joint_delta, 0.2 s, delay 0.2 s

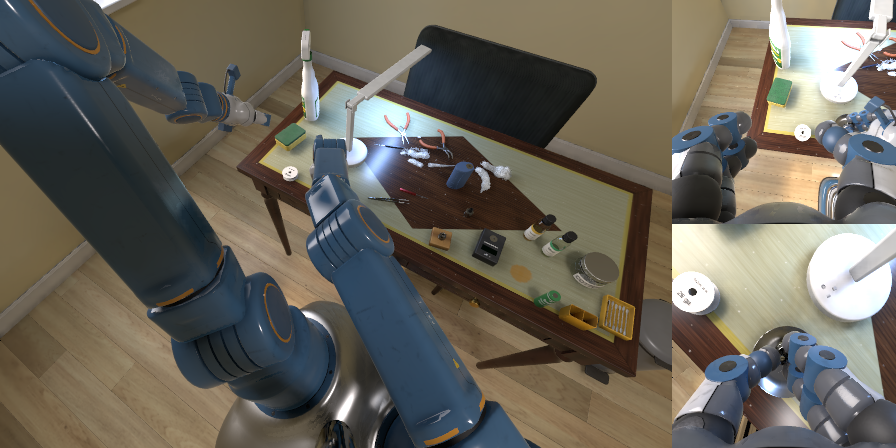R joints -63 101 -47 45 47 34 74, 507 349 63, 38 28 -88, 72 -69 9, 1, tips 0 -15 115, 16 8 119, -17 9 120. L joints 48 13 -2 115 82 18 -31, 426 523 263, 70 12 -70, 17 -99 0, 58, tips 0 41 116, 15 -39 117, -15 -39 117. Torso joints 185. Camera 37 35 752, 42 26 -87, 52 -85 0

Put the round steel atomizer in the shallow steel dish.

R527547486430491506533499t500501499i499499499m502498499 L500500500500500500500501t500500500i500499499m500499499
